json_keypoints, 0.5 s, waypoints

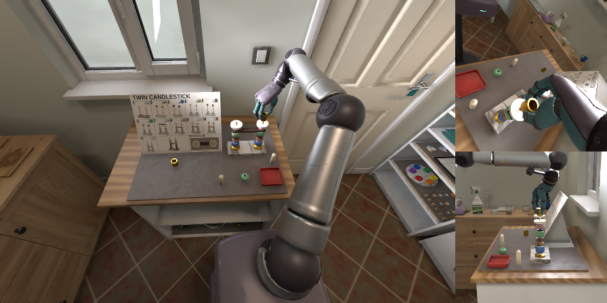R 607 -56 245, 0 0 -100, -44 90 0, 22, tips 14 28 124, 24 64 125, 6 66 125, -10 43 56, -22 42 50. Base. Head -4 52. Camera 19 147 754, 62 -4 -79, -7 -100 0
{"arm": {"points": [607.3, -55.9, 364.9, 616.5, -74.7, 244.8, 597.8, -37.0, 244.9], "thumb": [14.1, 28.4, 123.8], "index": [23.7, 64.5, 124.5], "middle": [5.5, 66.4, 124.6], "ring": [-10.0, 42.9, 55.8], "little": [-21.9, 41.9, 50.5]}, "base": [0.0, 0.0, 0.000], "head": [-0.071, 0.901]}

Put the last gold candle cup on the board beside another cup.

{"arm": {"points": [565.8, 80.0, 365.6, 570.8, 67.5, 245.5, 560.4, 93.2, 245.6], "thumb": [15.8, 47.9, 117.6], "index": [22.3, 56.9, 122.6], "middle": [5.9, 56.5, 120.8], "ring": [-10.1, 43.2, 55.7], "little": [-21.4, 41.5, 50.9]}, "base": [-0.2, 0.1, 0.000]}
